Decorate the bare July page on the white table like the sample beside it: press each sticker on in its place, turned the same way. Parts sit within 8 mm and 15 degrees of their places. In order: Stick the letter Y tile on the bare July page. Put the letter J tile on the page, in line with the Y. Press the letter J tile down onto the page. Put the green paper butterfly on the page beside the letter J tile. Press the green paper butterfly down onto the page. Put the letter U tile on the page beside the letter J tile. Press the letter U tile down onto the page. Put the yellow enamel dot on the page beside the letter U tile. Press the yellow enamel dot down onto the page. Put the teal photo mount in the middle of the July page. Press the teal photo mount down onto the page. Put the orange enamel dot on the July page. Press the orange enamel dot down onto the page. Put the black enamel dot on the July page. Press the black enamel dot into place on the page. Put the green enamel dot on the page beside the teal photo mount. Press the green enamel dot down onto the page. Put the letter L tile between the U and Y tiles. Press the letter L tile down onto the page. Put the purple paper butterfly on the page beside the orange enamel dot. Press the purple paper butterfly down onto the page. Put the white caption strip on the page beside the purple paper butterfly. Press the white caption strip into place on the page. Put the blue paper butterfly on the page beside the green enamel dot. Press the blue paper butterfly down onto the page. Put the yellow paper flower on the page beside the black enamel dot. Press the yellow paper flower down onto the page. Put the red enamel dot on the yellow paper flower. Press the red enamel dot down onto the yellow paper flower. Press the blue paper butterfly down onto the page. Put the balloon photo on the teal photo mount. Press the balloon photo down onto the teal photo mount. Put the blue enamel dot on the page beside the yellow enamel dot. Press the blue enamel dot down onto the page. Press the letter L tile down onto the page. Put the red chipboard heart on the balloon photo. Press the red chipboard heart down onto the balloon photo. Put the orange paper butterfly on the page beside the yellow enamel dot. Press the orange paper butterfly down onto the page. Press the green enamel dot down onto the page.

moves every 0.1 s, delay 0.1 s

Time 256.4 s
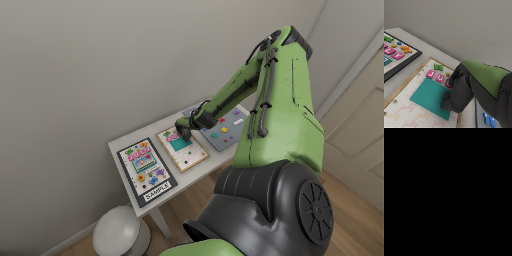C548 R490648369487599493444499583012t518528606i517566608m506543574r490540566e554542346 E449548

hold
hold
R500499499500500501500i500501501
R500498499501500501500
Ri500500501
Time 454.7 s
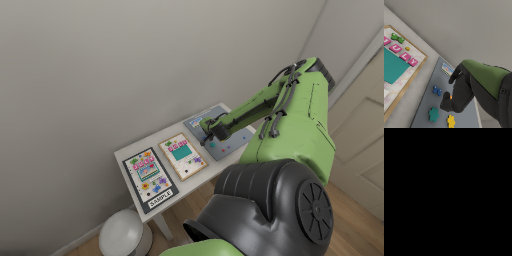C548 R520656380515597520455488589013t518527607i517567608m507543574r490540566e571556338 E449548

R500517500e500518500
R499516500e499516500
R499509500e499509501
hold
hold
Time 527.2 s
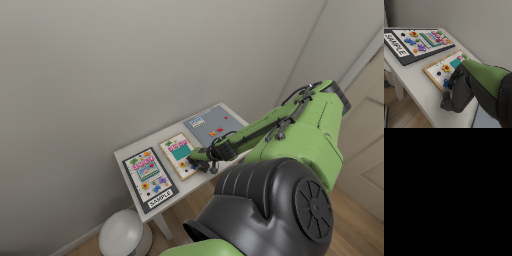C548 R508666339499600492419504558012t518528607i517566608m507544574r490540566e581565329 E449548

R500495499e501496499
R500488499e501489499
R500483500e500484499
R500485500e500485500
R500492500e500492500
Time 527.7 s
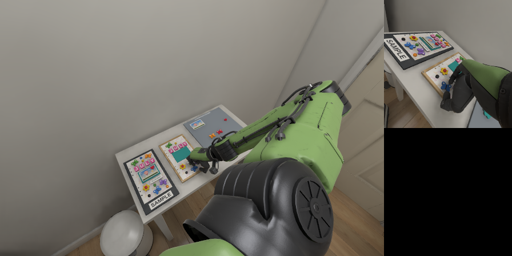C548 R508666339499600492419504558012t518528607i517566608m507544574r490540566e581566329 E449548

R500498500e500498500
hold
hold
R503502499501499499500
R508505499502498498500
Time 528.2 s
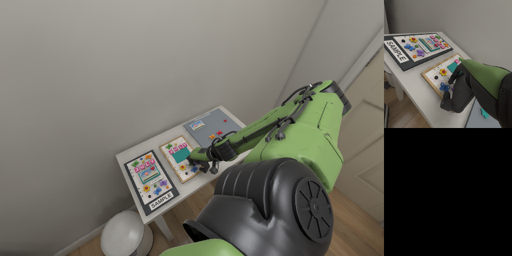C548 R508666338499600492419504558012t518528607i517566608m507544574r490540566e581565328 E449548

R513510500502498498500
R516514500502499499500
R513512500
R507507499
R502504500
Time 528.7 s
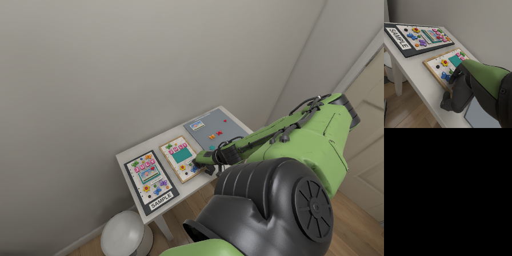C548 R515672338501600495418504556012t518528607i517566608m507544574r490540566e586570322 E449548

R500502500500500500500
hold
hold
R500501500500500503500
R500504500501500505500
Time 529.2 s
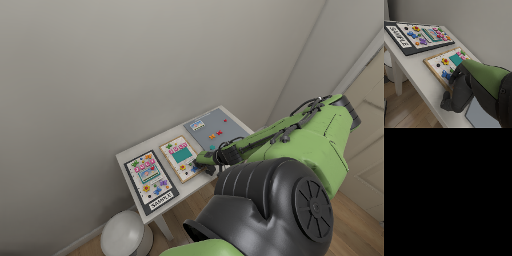C548 R515672338500600495417503556012t518528607i517566608m507544574r490540566e587572321 E449548

R500505500
R499503499501499502500
R498502500501500502500
R497501500501500502500
R497500500501500502500
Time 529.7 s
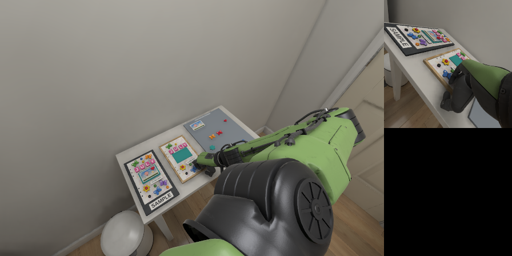C548 R514674338495600496417498556012t518528607i517566608m507544574r490540566e589576316 E449548

hold
R498500499501501501500
R497500499
hold
hold
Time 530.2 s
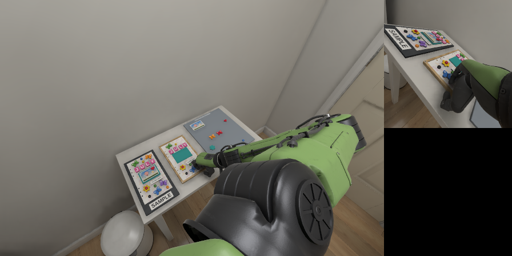C548 R513674338493600498418496557012t518528607i517566608m507544574r490540566e590578314 E449548

hold
R502500501
R503499500499499499500
R502495500498499497500
R499492500498500495500
R496491500498500495500
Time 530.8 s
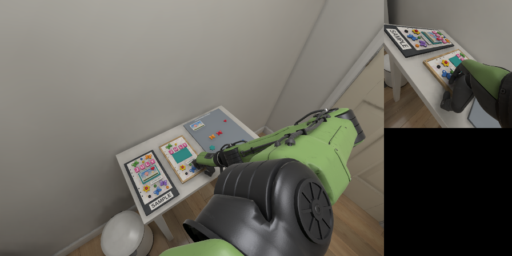C548 R514673339497600496417500556012t518528607i517566608m507544574r490540566e588574319 E449548

R493489500499500496500
R489485499501501496500
R487482499501502497500
R488485500
R491491500499501500500
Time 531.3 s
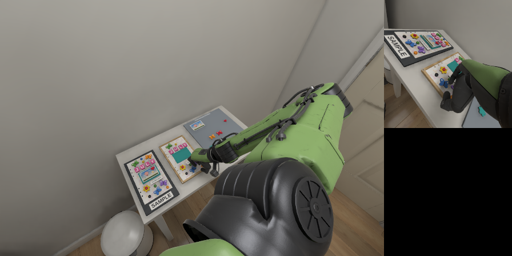C548 R509666338503600496418505558012t518528607i517566608m507544574r490540566e582566328 E449548

R495496500
hold
hold
hold
R500505500e500506500
